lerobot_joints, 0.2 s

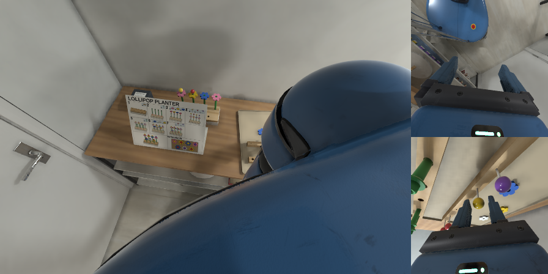R joints 68 -6 107 -5 -76 11, 216 -605 78, 8 -42 -90, 98 19 0, 40. L joints -1 -52 143 0 -92 0, 137 215 113, 0 0 -100, 0 100 0, 94. Torso joints 755. Base. Camera 84 -38 864, 41 -29 -87, -58 -82 0
{"right_j1.pos": 68.3, "right_j2.pos": -5.9, "right_j3.pos": 107.1, "right_j4.pos": -4.6, "right_j5.pos": -76.4, "right_j6.pos": 10.6, "right_grip.pos": 42, "left_j1.pos": -0.5, "left_j2.pos": -51.5, "left_j3.pos": 143.2, "left_j4.pos": 0.1, "left_j5.pos": -91.7, "left_j6.pos": 0.5, "left_grip.pos": 100, "t1.pos": 755.2, "forward.pos": 0.0, "left.pos": 0.0, "turn_left.pos": 0.0}

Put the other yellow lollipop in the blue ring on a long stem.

{"right_j1.pos": 68.3, "right_j2.pos": -5.9, "right_j3.pos": 107.1, "right_j4.pos": -4.6, "right_j5.pos": -76.4, "right_j6.pos": 10.6, "right_grip.pos": 0, "left_j1.pos": -0.5, "left_j2.pos": -51.5, "left_j3.pos": 143.2, "left_j4.pos": 0.1, "left_j5.pos": -91.7, "left_j6.pos": 0.4, "left_grip.pos": 100, "t1.pos": 755.2, "forward.pos": 0.0, "left.pos": -0.1, "turn_left.pos": 0.0}
